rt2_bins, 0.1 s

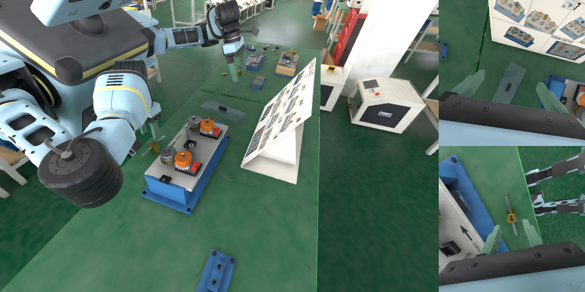R 281 -48 95, 1 1 -100, -99 13 -1, 45. L 480 320 196, 31 0 -95, 1 -100 0, 110. Base. Camera 683 -446 533, -25 68 -69, 93 36 2

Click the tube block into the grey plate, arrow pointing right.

0 128 128 118 128 129 127 150 128 128 128 128 128 128 0 128 128 128
